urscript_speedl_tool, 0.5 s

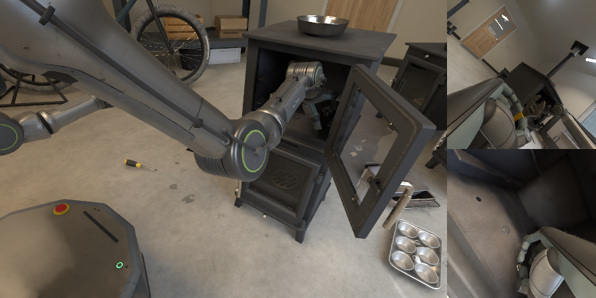R 331 409 696, 40 91 -10, 40 -7 92, 0, tips 15 42 128, 28 65 130, 8 53 87, -12 49 78, -25 48 71. L -149 322 758, 81 0 -59, -58 18 -80, 4, tips 22 -38 129, 22 -67 130, 8 -53 74, -12 -52 66, -26 -50 60. Camera 921, 2 59 81, 100 -3 0

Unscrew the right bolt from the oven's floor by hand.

speedl(in_tool([0.000, 0.000, 0.000, 0.00, 0.00, 0.00]), a=5) # right
rq_move(250) # right
set_thumb([-0.012, -0.025, 0.008]) # right
set_index([0.012, 0.022, 0.008]) # right
set_middle([0.000, 0.000, 0.000]) # right
set_ring([0.000, 0.000, 0.000]) # right
set_little([0.000, 0.000, 0.000]) # right
speedl(in_tool([0.000, 0.000, 0.000, 0.00, 0.00, 0.00]), a=5) # left
rq_move(255) # left
set_thumb([0.000, 0.000, 0.000]) # left
set_index([0.000, 0.000, 0.000]) # left
set_middle([0.000, 0.000, 0.000]) # left
set_ring([0.000, 0.000, 0.000]) # left
set_little([0.000, 0.000, 0.000]) # left
